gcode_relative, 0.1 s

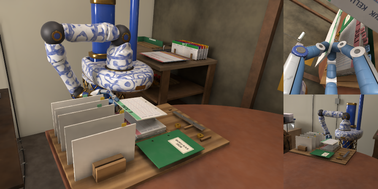R 280 -123 106, 89 45 8, 6 6 -100, 0, tips 0 -11 146, 6 4 145, -4 4 145. Base. Camera 1072 -516 524, -77 51 -39, 53 84 6

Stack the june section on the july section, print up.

G91 G1 X0.0 Y0.0 Z-3.9 A1.0 B0.3 C0.3 S24.5
